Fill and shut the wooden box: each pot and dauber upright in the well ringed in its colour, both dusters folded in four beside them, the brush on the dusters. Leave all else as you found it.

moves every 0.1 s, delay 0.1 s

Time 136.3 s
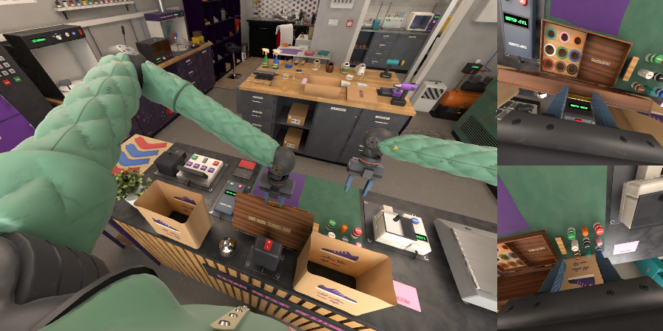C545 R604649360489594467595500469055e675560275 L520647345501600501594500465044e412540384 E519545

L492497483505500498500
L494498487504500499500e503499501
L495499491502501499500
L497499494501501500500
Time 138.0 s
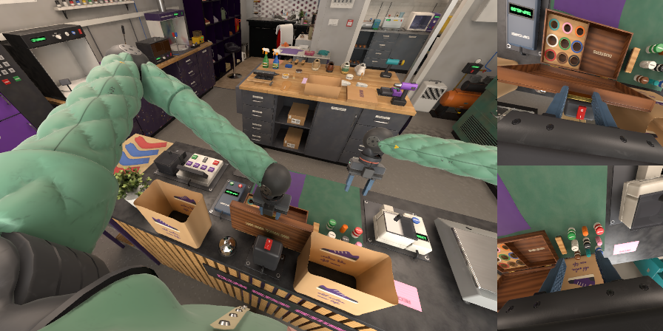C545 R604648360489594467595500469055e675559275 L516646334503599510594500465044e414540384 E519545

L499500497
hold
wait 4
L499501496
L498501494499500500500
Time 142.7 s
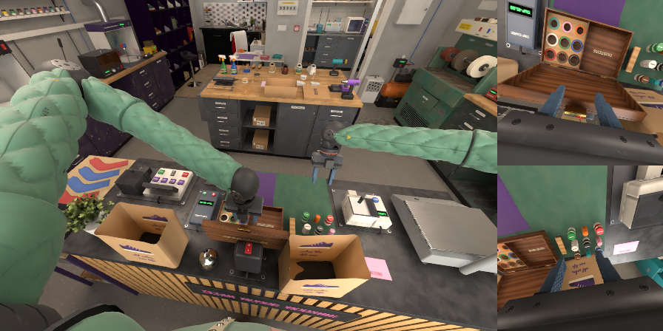C542 R555649387501594465600500503055e651560331 L481646333500600510600500498056e368541347 E500542

E349481
E347481
E355482
E373484
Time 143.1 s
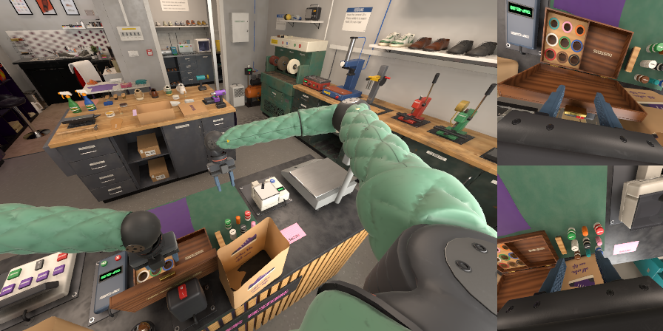C537 R447650388522594473577500563055e557562402 L422648300494600508580500560056e324543242 E462538

E399487
E432491
hold
hold
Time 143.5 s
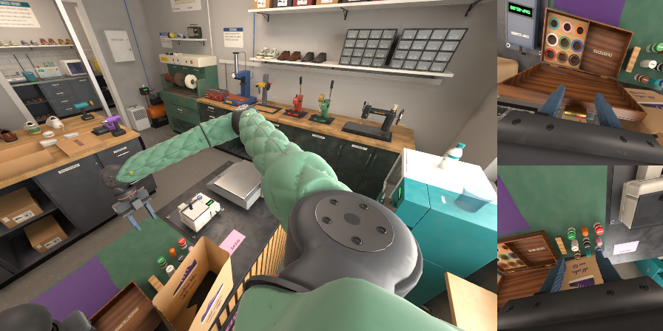C535 R395651359530594482550500587055e492563411 L402649268492600505554500584056e331544179 E441535

hold
hold
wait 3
E503500
E516500
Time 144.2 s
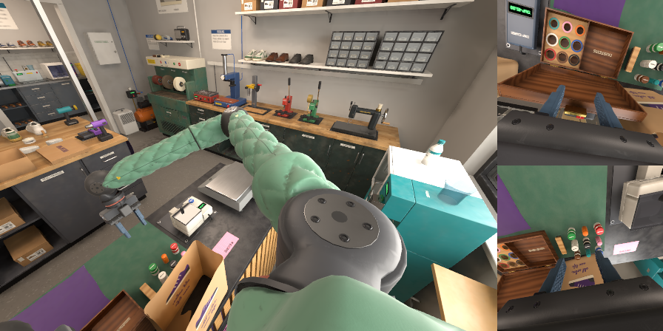C535 R393651358530594483549500587055e490563411 L401649267492600505553500585056e332544176 E440535

E537499
E562498
E588497
E612496
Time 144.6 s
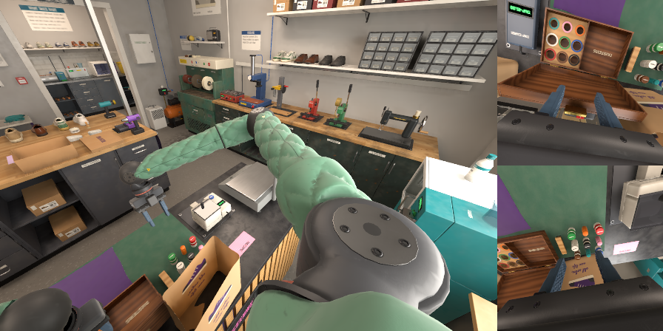C534 R424651378526594476567500574055e531563409 L412649288493600507570500571056e324544215 E453535

E633495
E649495
E662494
E672494
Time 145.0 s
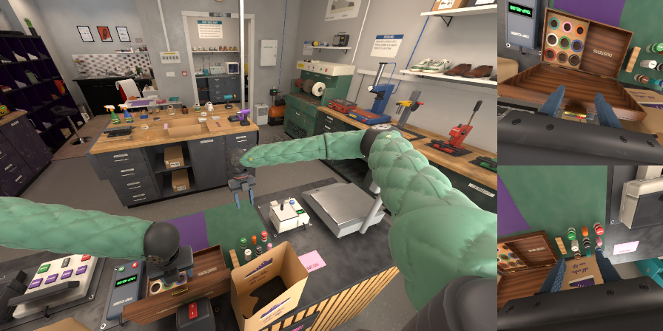C533 R525652393507594466598500521055e629563356 L462650327498600509599500517056e348544319 E489533

E677494
E677494
E672494
E662494
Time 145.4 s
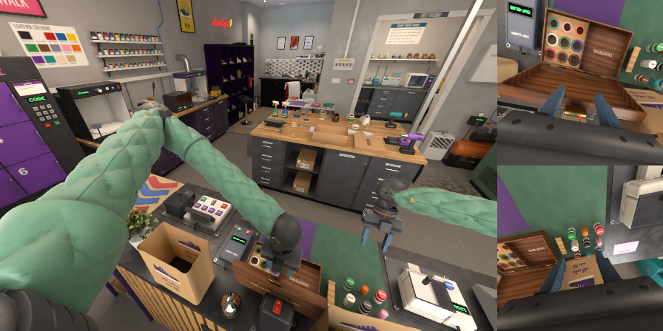C531 R632652328481594471585500447055e681564228 L541650324505600508582500443056e454545398 E533532

E648494
E631495
E611496
E587497
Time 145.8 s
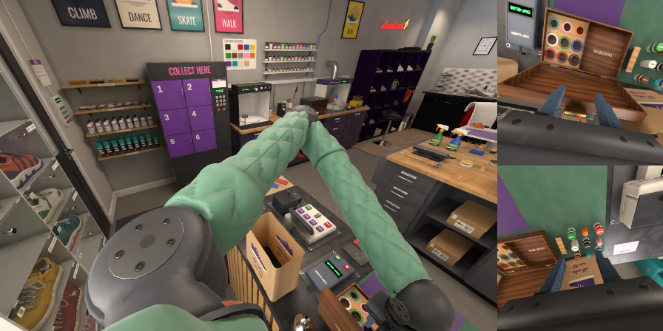C530 R665653233468594487539500408055e648565124 L588651282509600503535500406056e558545392 E568530

E560498
hold
hold
hold
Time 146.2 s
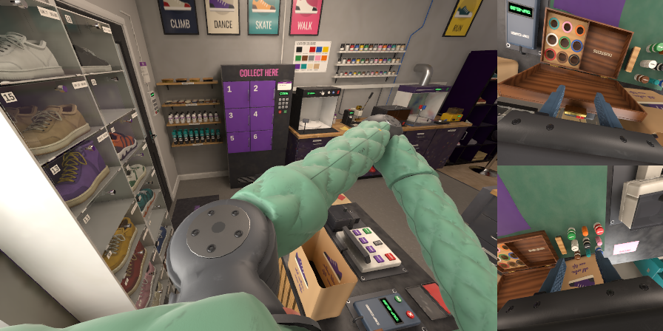C529 R662653199466594493520500402055e623565096 L597651263510600502515500401056e590546377 E580530

hold
hold
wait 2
L506495505499500501500
L513491510499499502500
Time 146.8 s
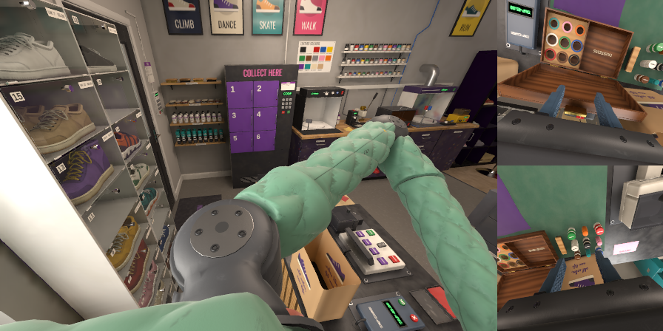C529 R662653199466594494519500402055e623565095 L598650263509600501515500401056e590545378 E580530

L518490515499498504500
L522490517499498506497
L524493519499499506500e489493510
L524497520499499504500
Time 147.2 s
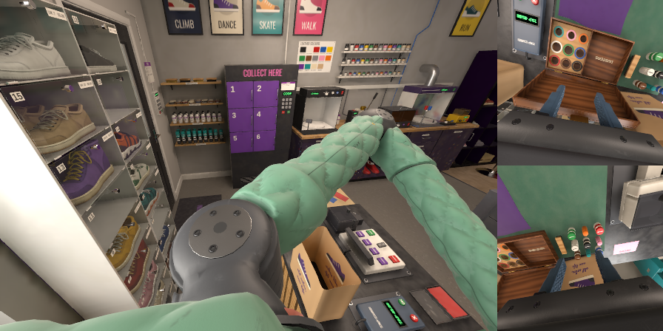C529 R662653199466594494519500402055e623565095 L608647270501600500517500401053e584541383 E580530

L525500521500500503496
L525502521500500502500
L524504520500500502497
L524506521499500502500e497504503
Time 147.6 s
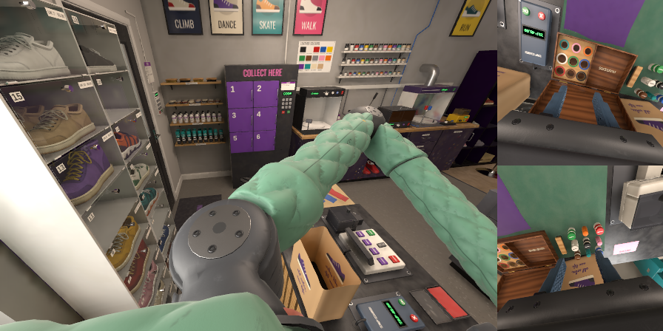C529 R662653198466594494519500402055e623565095 L619648279497600499517500402046e580542387 E580530

L524509522499500502497
L523511522500500502500
L517511517500500502497
L512508512
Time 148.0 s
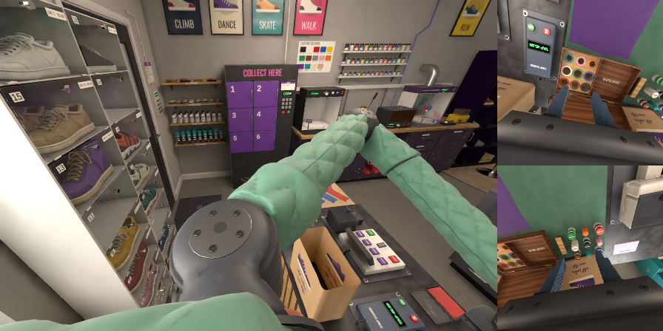C529 R662653198466594494519500402055e623565095 L629653287493600498517499402040e578544389 E580530

L505503506500500500500
hold
hold
hold
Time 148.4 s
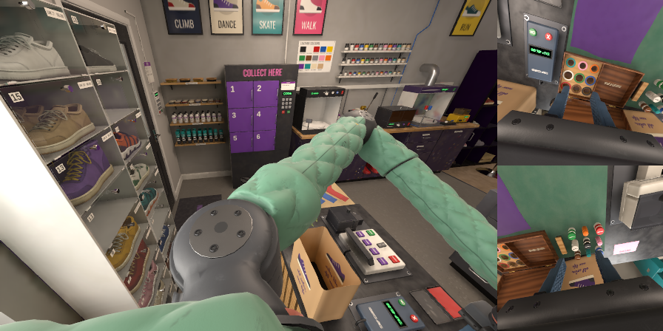C529 R662653198466594494519500402055e622565094 L631654289493600498517499402040e578545390 E580530

L499499500
hold
L499500499
hold
hold
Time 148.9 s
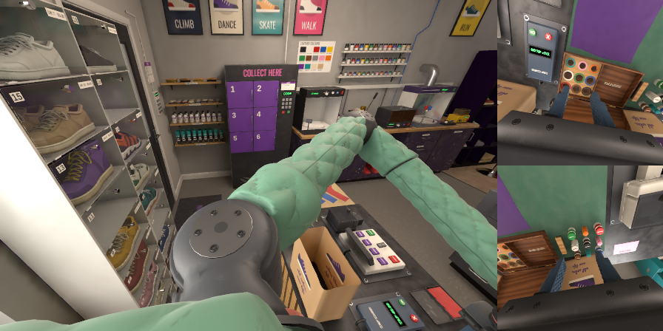C529 R662653198466594494519500402055e623565095 L631655289493600498517499402040e578545389 E580530

hold
E492507
E468526
E438550
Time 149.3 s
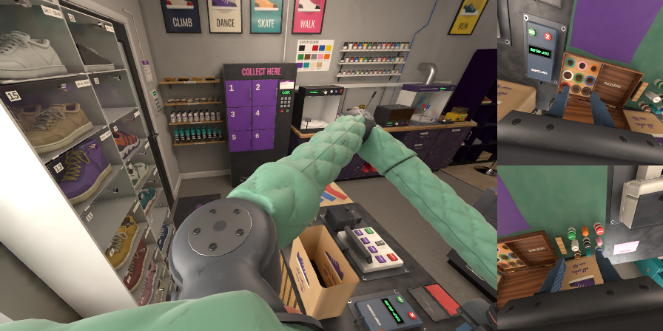C531 R663653205466594492523500403055e628564100 L628654294493600498521499402040e572545393 E578532

E416567
E415568
E436551
hold
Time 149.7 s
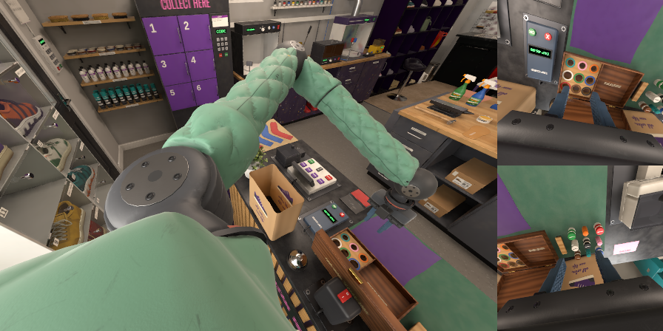C547 R661647265471594481555500416055e664559154 L599648337494600496553499415040e512539411 E558548

hold
hold
hold
hold
hold
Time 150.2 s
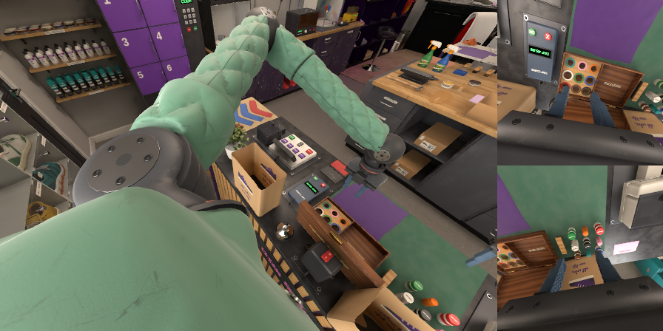C550 R659646274472594480559500419055e668558164 L593648343494600495557499418040e503538412 E555550

R497499499 L498498501
R492503493 L495498509
R485508487500501500496 L492497518
R479513481 L488497526e482499505
R476518477500501499494 L486496532501500499500
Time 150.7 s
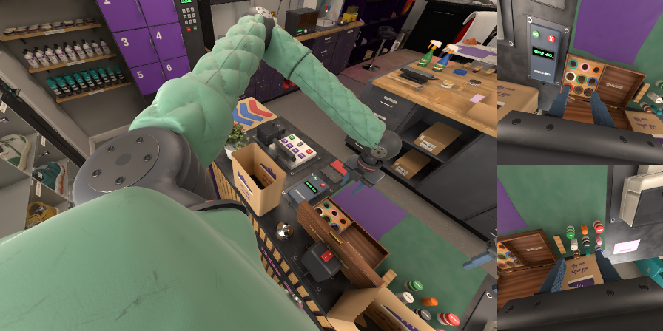C550 R655649271472594480558500419052e666560159 L591647348494600495557499418040e496538413 E555550

R476521478500502499500 L485496534
R478523480500502500497 L485496534501500499500
R481524482 L486497534e477501504
R483526483500501500500e498512496 L486497535501500499500e479499503
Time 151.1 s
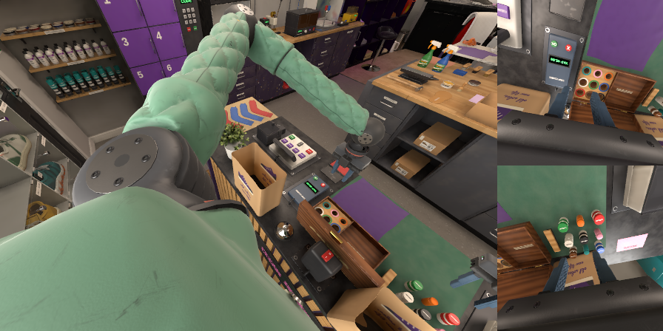C550 R646659261472594481557500418046e665564152 L585646363496600496557499418040e482537416 E555550

R485527485e498513498 L486496534
R487527487501501500500e498514501 L486496534
R489531488500501500500e499515504 L486496534501500499500
R491530491500501500497 L486495533
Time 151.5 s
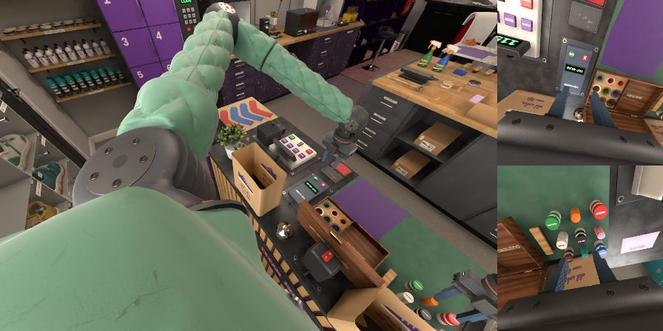C550 R640672255471594481555500417046e664569150 L580645379497600497557499418040e470537417 E555550

R493526493500500500497 L485496534501500499500
R496518495 L486496534
R498509498 L486496534501500499500e486501500
L486496533e487500500
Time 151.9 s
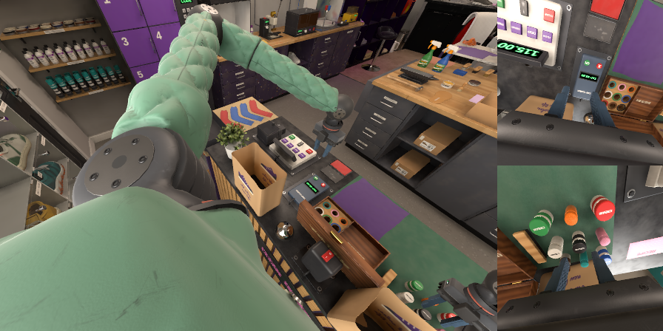C550 R638682253471594481555500417043e664573150 L574643394498600498557499418040e458538417 E555550

L486496533502499500500e488501500
L486497531e492503499
L489496525501500499500e495501499
L493496516e499502500
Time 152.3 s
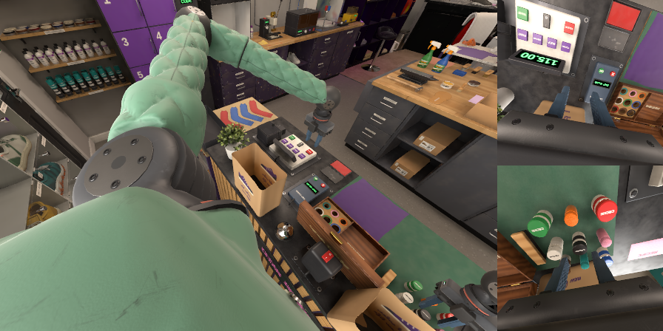C550 R638682253472594481555500417043e664573150 L568642408499600499558500418040e450538416 E555550

L497496508
hold
hold
hold
